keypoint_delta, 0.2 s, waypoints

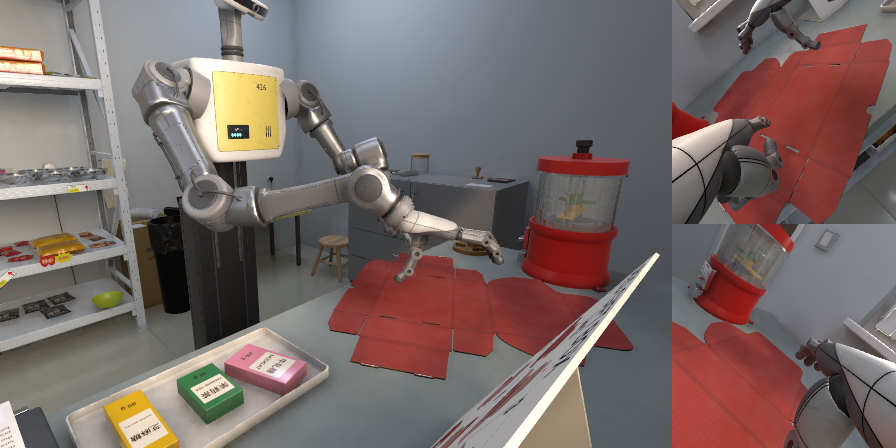R 214 280 677, 24 97 -3, 96 -24 -13, 104, tips 6 -39 115, 25 142 112, 7 143 112, -12 143 108. L 128 293 959, -11 99 13, -64 -17 75, 0, tips 29 -91 94, 29 -155 105, 5 -44 70, -11 -41 63. Base. Camera 1165, 0 25 97, 100 0 0

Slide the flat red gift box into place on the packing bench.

R499536499499501501499501501t500500500i500500501 L498540499501500502501500502t499501501i500500500m500500500 B500500500
